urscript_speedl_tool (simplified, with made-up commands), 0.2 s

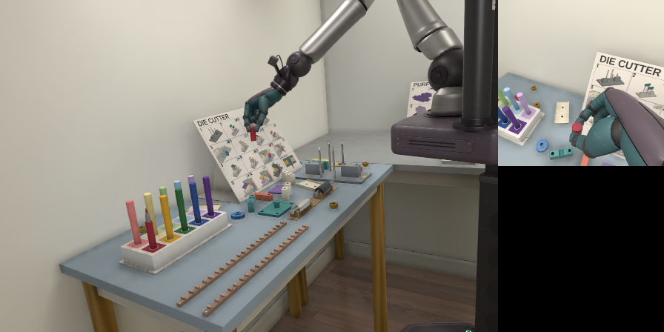R -7 173 1152, -28 86 -43, -84 0 54, 4, tips 16 34 125, 16 60 126, 7 45 63, -10 43 56, -22 42 51. Base. Camera 420, -3 25 97, 99 11 0

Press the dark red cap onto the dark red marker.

speedl(in_tool([0.199, 0.005, 0.127, 0.10, -0.01, -0.22]), a=5)
rq_move(255)
set_thumb([0.000, 0.000, 0.000])
set_index([0.000, 0.000, 0.000])
set_middle([0.000, 0.000, 0.000])
set_ring([0.000, 0.000, 0.000])
set_little([0.000, 0.000, 0.000])
set_base([0.000, 0.000, 0.00])
